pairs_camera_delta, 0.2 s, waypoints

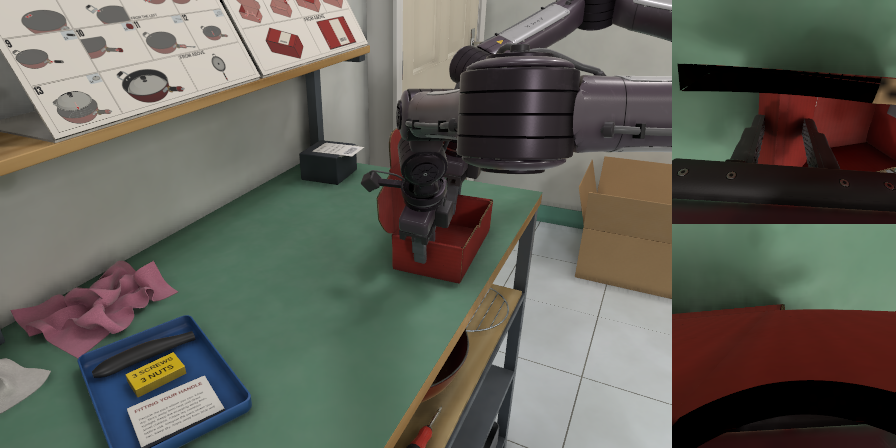R 241 -37 1100, -1 87 49, 46 -43 77, 9. L 157 39 935, 14 67 73, 41 -71 57, 40. Base. Camera 512, -5 -89 -44

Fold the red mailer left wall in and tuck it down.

R: position x=+0 y=+1 z=+0 rotation rx=+0.3 ry=+0.1 rz=+0.0 grip=-9 | L: position x=+1 y=+3 z=+3 rotation rx=-8.6 ry=-1.6 rz=+4.2 grip=-8 | base forward=+0 left=+0 turn_left=+0.0
